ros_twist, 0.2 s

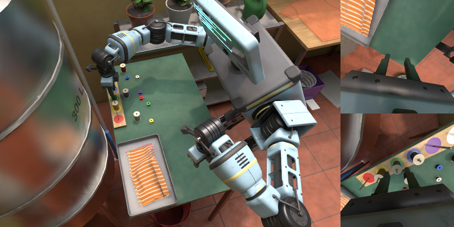R 656 -223 84, 0 -1 -100, -24 -97 1, 41. L 380 272 164, 0 0 -100, -93 -36 0, 40. Base. Camera 588 579 983, -15 -54 -82, -96 27 0

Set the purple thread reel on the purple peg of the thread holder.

right_twist: {linear: {x: -0.001, y: 0.000, z: 0.028}, angular: {x: 0.00, y: 0.00, z: 0.00}}
right_gripper: {position: 0.041}
left_twist: {linear: {x: 0.000, y: 0.000, z: 0.000}, angular: {x: 0.00, y: 0.00, z: 0.00}}
left_gripper: {position: 0.040}
cmd_vel: {linear: {x: 0.000, y: 0.000}, angular: {z: 0.00}}
